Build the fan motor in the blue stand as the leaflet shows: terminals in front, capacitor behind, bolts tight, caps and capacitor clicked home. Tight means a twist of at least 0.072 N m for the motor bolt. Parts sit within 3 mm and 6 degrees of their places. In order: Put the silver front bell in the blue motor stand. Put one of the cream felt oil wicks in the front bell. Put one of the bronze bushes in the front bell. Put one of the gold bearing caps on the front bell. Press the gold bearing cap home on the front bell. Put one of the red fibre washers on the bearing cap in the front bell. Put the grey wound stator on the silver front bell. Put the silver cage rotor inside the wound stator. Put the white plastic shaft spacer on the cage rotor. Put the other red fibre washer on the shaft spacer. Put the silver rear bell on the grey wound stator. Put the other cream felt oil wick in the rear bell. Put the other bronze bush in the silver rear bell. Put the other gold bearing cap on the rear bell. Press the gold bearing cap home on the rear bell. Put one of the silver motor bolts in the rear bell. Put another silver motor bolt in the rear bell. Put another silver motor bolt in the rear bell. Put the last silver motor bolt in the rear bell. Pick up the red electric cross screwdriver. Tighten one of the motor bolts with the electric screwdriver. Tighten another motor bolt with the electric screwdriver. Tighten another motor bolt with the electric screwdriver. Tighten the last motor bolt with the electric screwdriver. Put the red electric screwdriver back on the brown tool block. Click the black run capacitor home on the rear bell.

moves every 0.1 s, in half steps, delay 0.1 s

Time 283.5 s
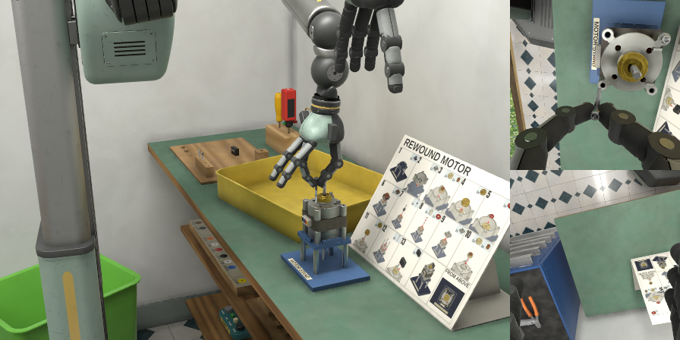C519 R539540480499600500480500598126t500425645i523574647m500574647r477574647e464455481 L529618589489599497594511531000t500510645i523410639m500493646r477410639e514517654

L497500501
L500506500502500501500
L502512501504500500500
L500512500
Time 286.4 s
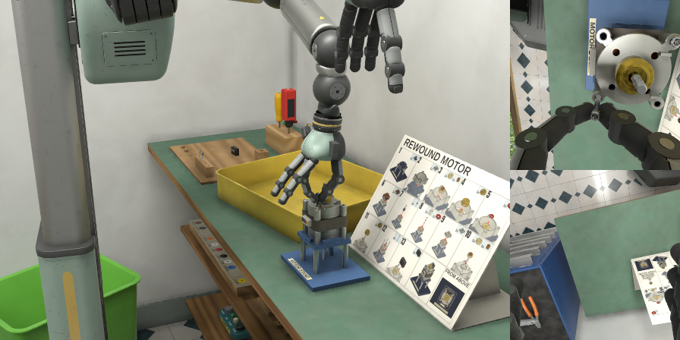C519 R539540480499600500480500598126t500425645i523574647m500574647r477574647e464455481 L530628589489599499594511531000t500510645i523410639m500493646r477410639e513523650

hold
hold
L496498502
hold
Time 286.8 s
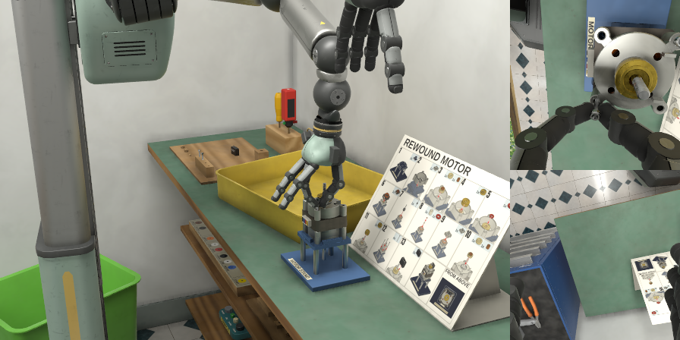C519 R539540480499600500480500598126t500425645i523574647m500574647r477574647e464455481 L530630589489599499594511531000t500510645i523410639m500493646r477410639e513524650

Lt500498499i500499500m500503499r500499500
Lt500499500i500499500m500501500r500499500
Lt500501500i500501500m500499500r500501500
hold
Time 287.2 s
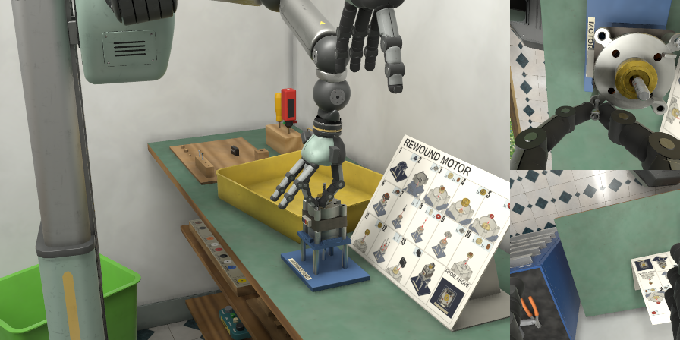C519 R539540480499600500480500598126t500425645i523574647m500574647r477574647e464455481 L530630589489599499594511531001t500511645i523408638m500492646r477408638e513524650

Lt500501500i500501500m500499500r500501500
Lt500501500m500499500
Lt500503500m500497500
Lt500505500i500499499m500495500r500499499
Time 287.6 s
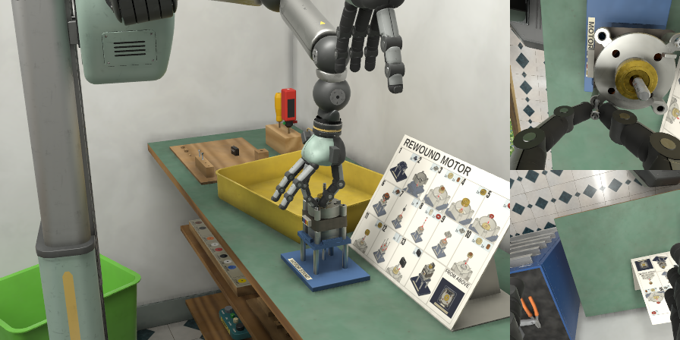C519 R539540480499600500480500598126t500425645i523574647m500574647r477574647e464455481 L530630589489599499594511531003t500512645i523410639m500491646r477410639e513524650

Lt500504500i500494496m500495500r500494496
Li500491494r500491494
Li500491493r500491493
Li500493495m500499500r500493495
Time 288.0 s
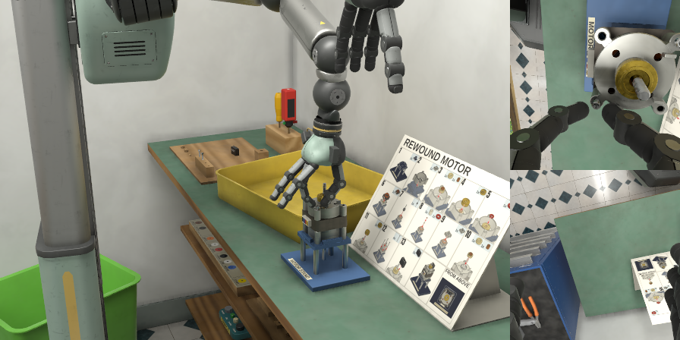C519 R539540480499600500480500598126t500425645i523574647m500574647r477574647e464455481 L530630589489599499594511531011t500516645i523405635m500487646r477405635e513524650

Lm500499500
hold
Li500496496r500496496
hold
Li500496496r500496496
L497494501t500501500m500499500
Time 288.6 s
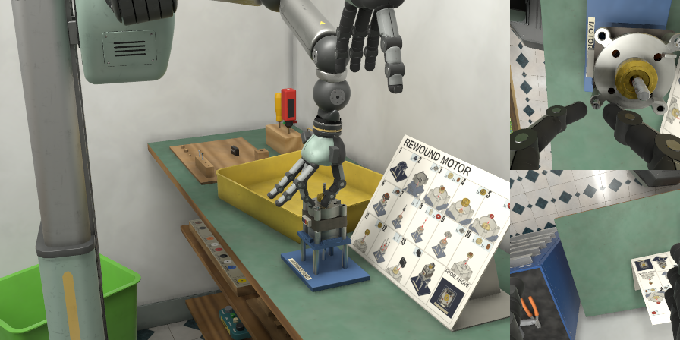C519 R539540480499600500480500598126t500425645i523574647m500574647r477574647e464455481 L530630589489599499594511531013t500516645i523401632m500485646r477401632e513524650

L497478501i500496496r500496496
L496458502
L498442503t500501500
L494438506
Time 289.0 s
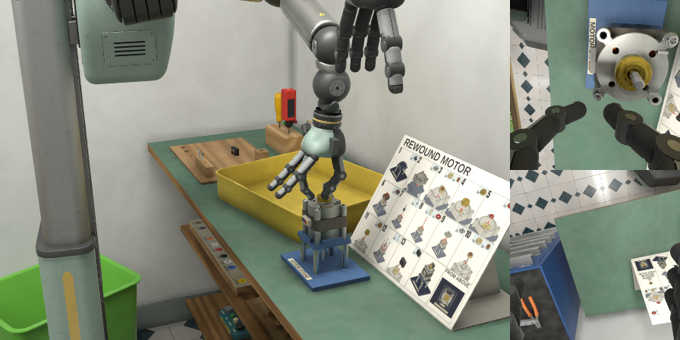C519 R539540480499600500480500598126t500425645i523574647m500574647r477574647e464455481 L530622589489599499594511531015t500517645i523401632m500484647r477401632e514520652

L488450521e503464523
L480468542
L471486569e499474564
L462498592e497472584
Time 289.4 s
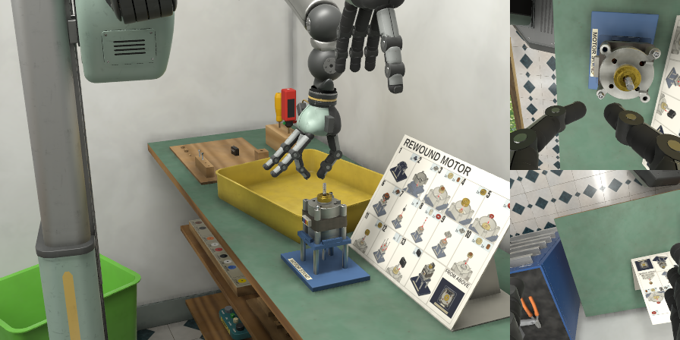C519 R539540480499600500480500598126t500425645i523574647m500574647r477574647e464455480 L527615598489599499594510531015t500517645i523401633m500484647r477401633e514513662

L457506609r500496496e491476599
L452512618i500496496
L448516620500500500500
L449518618
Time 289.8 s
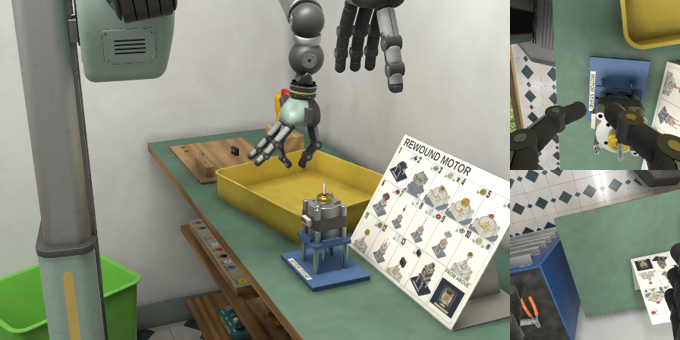C519 R539540480499600500480500598126t500425645i523574647m500574647r477574647e464455480 L517617622489599499594510531015t500518645i523401633m500484647r477401633e510510685

L448520620r500496496e455516613
L450522617500502500500i500496496e446518607
L451522619e438508605
L450522621500500500500e429500597
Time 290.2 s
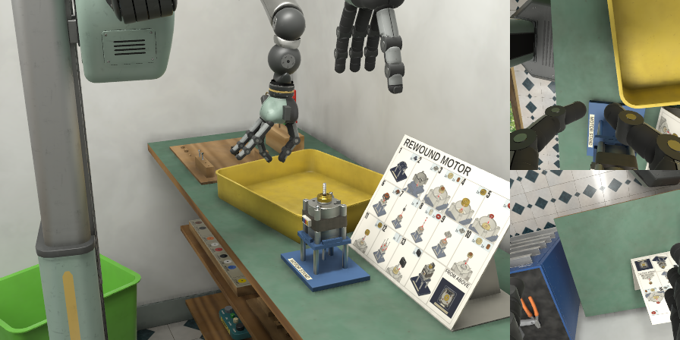C519 R539540480499600500480499598126t500425645i523574647m500574647r477574647e464455480 L506622648489599499595511531015t500518645i523402633m500484647r477402633e498513710

L451522619i500496496r500496496
L451524619
Re506498501 L450524621500500500500e388530592
L448524620e376532585
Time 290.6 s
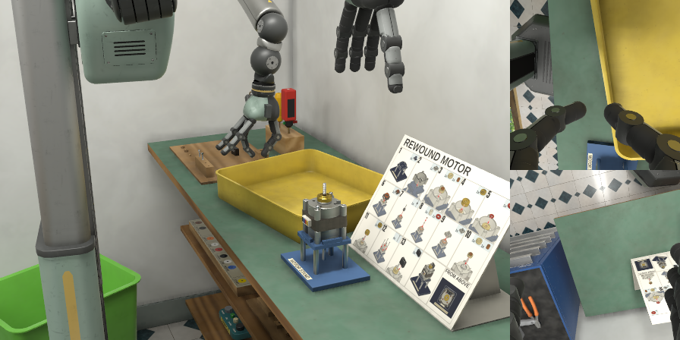C519 R539540480499600500480500598126t500425645i523574647m500574647r477574647e464455481 L496627673489599498595511531015t500518645i523402633m500484647r477402633e477515730

L447524622i500496496r500496496e377522567
L448524620500500500500e375516554
L448526620
L451526619i500494494
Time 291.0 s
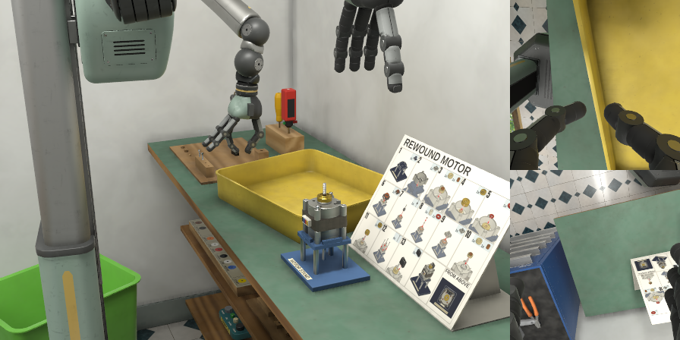C519 R539540480499600500480500598126t500425645i523574647m500574647r477574647e464455481 L485633699489599497595511531015t500518645i523402633m500484647r477402633e450519743

L451526619500500500500r500496496
L450526617
L449526618i500496496
L450526617
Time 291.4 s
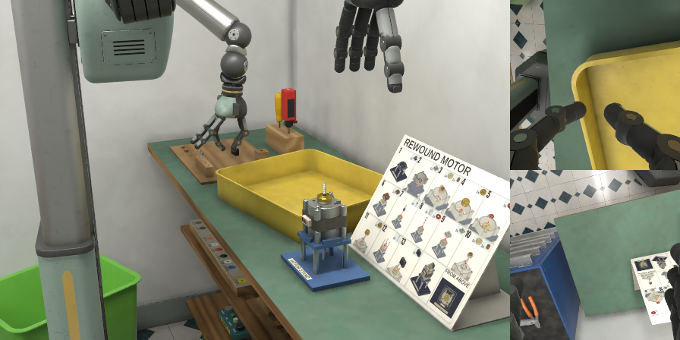C519 R539540480499600500480500598126t500425645i523574647m500574647r477574647e464455481 L475639724489599497594512531015t500518645i523401632m500484647r477403634e430519746

L449526618r500496496
L450528617
L451526615
L452526613i500496496
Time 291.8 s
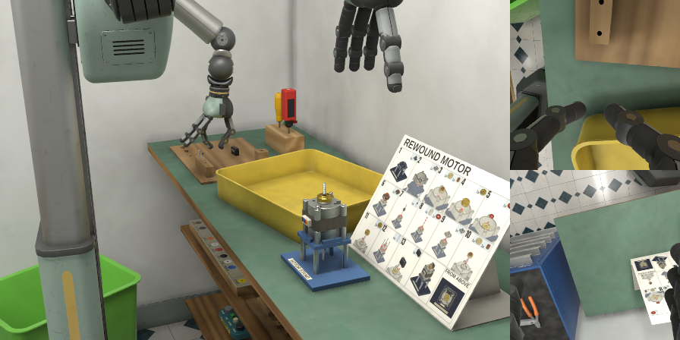C519 R539540480499600500480500598126t500425645i523574647m500574647r477574647e464455481 L464645750489599497594512531015t500518645i523402633m500484647r477403634e421520746

L455524608500500500500r500496497
L459520594
L466516577501500498500
L476512553i500496496r500496496
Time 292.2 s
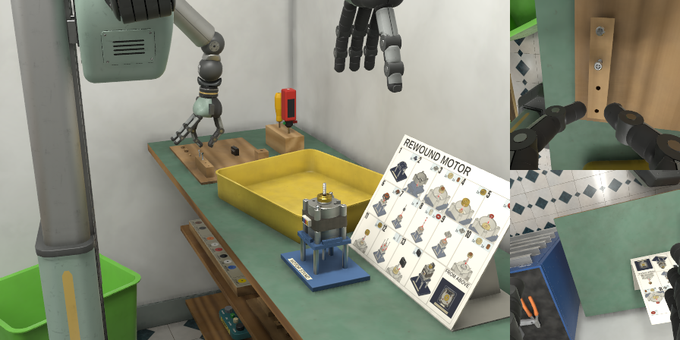C519 R539540480499600500480500598126t500425645i523574647m500574647r477574647e464455481 L455650771489599496594512530015t500518645i523402633m500484647r477401632e423522746

L488504525
L495500509r500496497
hold
L499498497i500496496
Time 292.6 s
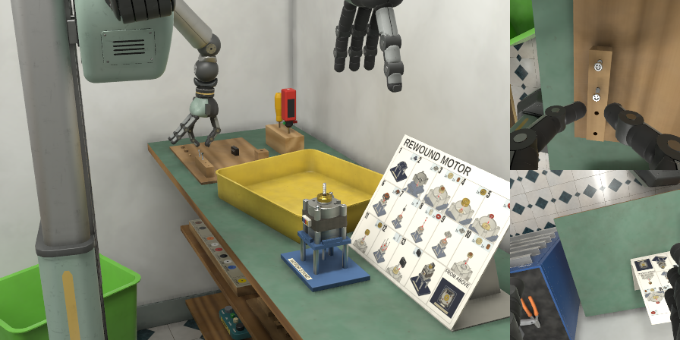C519 R539540480499600500480500598126t500425645i523574647m500574647r477574647e464455481 L454651775489599496595512531015t500518645i523402633m500484647r477399630e424522746

Lr500499499
hold
L500498496
Li500496496
hold
